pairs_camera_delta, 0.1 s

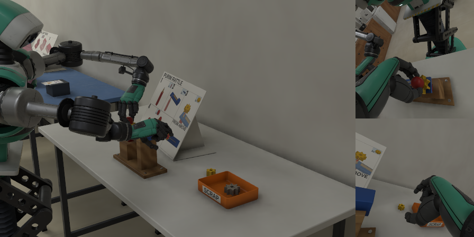R -51 74 1633, 58 57 58, 75 -65 -11, 35, tips 15 12 124, 15 81 125, 6 44 74, -10 40 66, -21 39 59. L -188 4 1820, 2 95 32, 51 -29 81, 24, tips 16 -27 124, 24 -67 125, 6 -65 125, -9 -40 64, -21 -39 57. Base. Camera 1484, -2 -95 -31

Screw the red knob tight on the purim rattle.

R: position x=+0 y=+0 z=+0 grip=+1 thumb thumb_x=+0 thumb_y=+0 thumb_z=+0 middle middle_x=+0 middle_y=+0 middle_z=+0 ring ring_x=+0 ring_y=+0 ring_z=+0 little little_x=+1 little_y=+0 little_z=-1 | L: position x=-1 y=+0 z=-1 rotation rx=+0.2 ry=+8.1 rz=+2.6 grip=-15 thumb thumb_x=+1 thumb_y=-24 thumb_z=-8 index index_x=-1 index_y=+13 index_z=-4 middle middle_x=+0 middle_y=+14 middle_z=-6 ring ring_x=+0 ring_y=+0 ring_z=-3 little little_x=+1 little_y=+0 little_z=-2 | base forward=+0 left=+0 turn_left=+0.0
